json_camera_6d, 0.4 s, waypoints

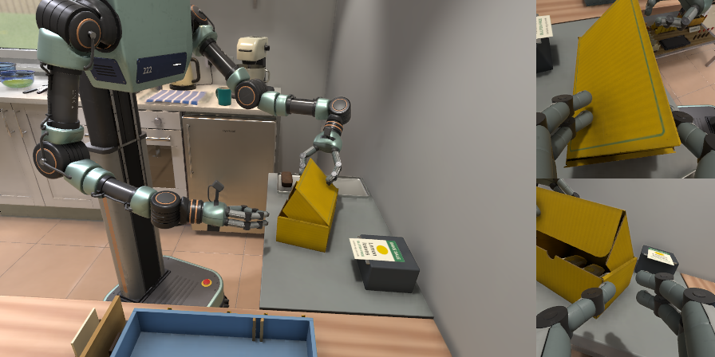R -18 97 801, 98 9 18, 16 19 -97, 21, tips 0 -19 145, 12 19 146, -12 19 147. L 146 -11 955, -38 89 -27, -89 -27 35, 69, tips 0 43 145, 12 -43 147, -12 -43 147. Base. Camera 562, 4 -89 -46
{"right": {"position": [-0.018, 0.097, 0.801], "rotation": [0.123, -0.977, -0.174, 0.164, 0.193, -0.967], "gripper": 0.021, "thumb": [0.000, -0.019, 0.145], "index": [0.012, 0.019, 0.146], "middle": [-0.012, 0.019, 0.147]}, "left": {"position": [0.146, -0.011, 0.955], "rotation": [-0.241, -0.371, -0.897, -0.894, -0.275, 0.354], "gripper": 0.069, "thumb": [0.000, 0.043, 0.145], "index": [0.012, -0.043, 0.147], "middle": [-0.012, -0.043, 0.147]}, "base": [0.000, 0.000, 0.000]}

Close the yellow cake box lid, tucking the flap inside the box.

{"right": {"position": [0.013, 0.111, 0.773], "rotation": [0.073, -0.989, 0.126, 0.276, -0.101, -0.956], "gripper": 0.021, "thumb": [0.000, -0.019, 0.145], "index": [0.012, 0.018, 0.146], "middle": [-0.012, 0.019, 0.147]}, "left": {"position": [0.133, 0.004, 0.967], "rotation": [-0.399, -0.368, -0.840, -0.890, -0.068, 0.452], "gripper": 0.068, "thumb": [0.000, 0.041, 0.145], "index": [0.012, -0.043, 0.147], "middle": [-0.012, -0.043, 0.147]}, "base": [0.000, 0.000, 0.000]}
